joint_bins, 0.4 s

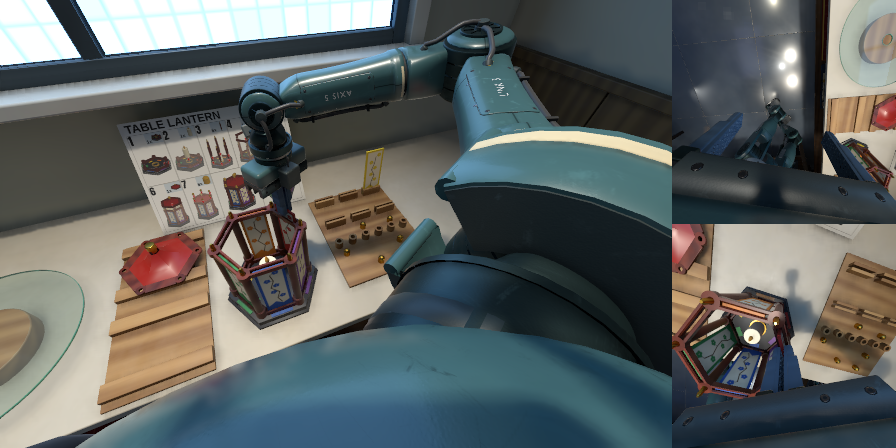R joints 101 63 -107 112 -88 82 46, 418 -288 991, -1 -1 -100, 5 -100 1, 3. L joints 146 77 -111 122 -61 112 -87, 299 332 1200, -1 0 -100, 70 -71 0, 110. Torso joints 445. Base. Head -49 48. Camera 81 -60 1371, 44 -51 -74, -76 -66 0

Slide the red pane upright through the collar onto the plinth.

125 128 127 128 125 125 128 0 128 128 128 128 128 128 128 255 128 128 128 128 128 128
